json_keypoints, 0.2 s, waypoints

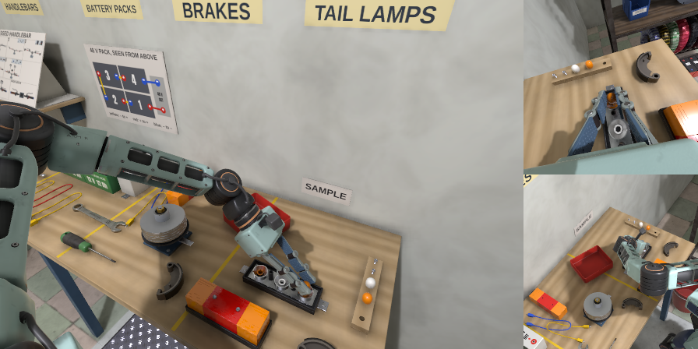R 485 6 63, 18 -71 -69, -97 -25 0, 20. Camera 135 -193 608, 61 57 -55, 68 -73 -1
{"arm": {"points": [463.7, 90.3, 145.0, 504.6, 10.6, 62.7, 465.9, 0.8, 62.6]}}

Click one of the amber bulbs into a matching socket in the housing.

{"arm": {"points": [465.4, 93.1, 138.9, 497.4, 10.6, 57.1, 477.4, 5.4, 57.1]}}
